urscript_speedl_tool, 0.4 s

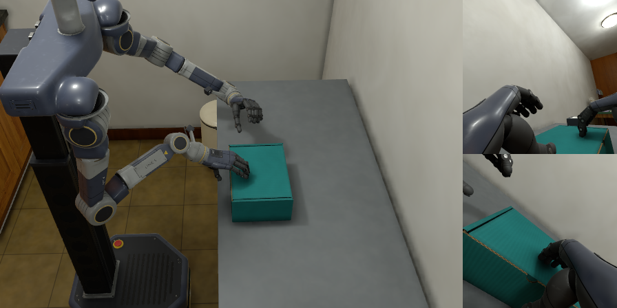R -3 1139 1096, 31 95 1, 95 -31 5, 78, tips 15 0 125, 21 93 125, 4 92 126, -13 93 122, -27 95 107. L 44 1071 1275, 11 37 -92, -54 80 26, 59, tips 15 -10 124, 21 -84 125, 4 -84 125, -13 -85 121, -27 -86 109. Base. Camera 2044, 0 69 72, 100 0 0

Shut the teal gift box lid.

speedl(in_tool([0.000, -0.003, 0.008, 0.01, 0.01, 0.00]), a=5) # right
rq_move(53) # right
set_thumb([0.000, 0.000, 0.000]) # right
set_index([0.000, 0.000, 0.000]) # right
set_middle([0.000, 0.000, -0.003]) # right
set_ring([0.000, 0.000, 0.000]) # right
set_little([0.000, 0.000, 0.000]) # right
speedl(in_tool([0.000, 0.000, 0.000, 0.00, 0.00, 0.00]), a=5) # left
rq_move(97) # left
set_thumb([0.000, 0.000, 0.000]) # left
set_index([0.000, 0.000, 0.000]) # left
set_middle([0.000, 0.000, 0.000]) # left
set_ring([0.000, 0.000, 0.000]) # left
set_little([0.000, 0.000, 0.000]) # left
set_base([0.000, 0.000, 0.000])
